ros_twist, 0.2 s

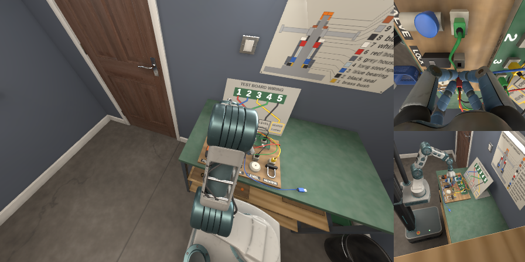R 436 57 81, 1 -41 -91, 71 -64 29, 19, tips 0 -17 156, 13 0 155, 0 20 156, -21 0 156. Base. Head 20 52. Camera 11 188 706, 58 21 -79, 33 -94 0

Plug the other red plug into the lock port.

twist: {linear: {x: -0.002, y: 0.046, z: 0.002}, angular: {x: -0.18, y: 0.03, z: 0.00}}
gripper: {position: 0.004}
thumb: {thumb_x: 0.000, thumb_y: 0.000, thumb_z: 0.000}
index: {index_x: 0.000, index_y: 0.000, index_z: 0.000}
middle: {middle_x: 0.000, middle_y: 0.000, middle_z: 0.000}
ring: {ring_x: 0.000, ring_y: 0.000, ring_z: 0.000}
cmd_vel: {linear: {x: 0.000, y: 0.000}, angular: {z: 0.00}}
head: {pan: 0.00, tilt: 0.00}
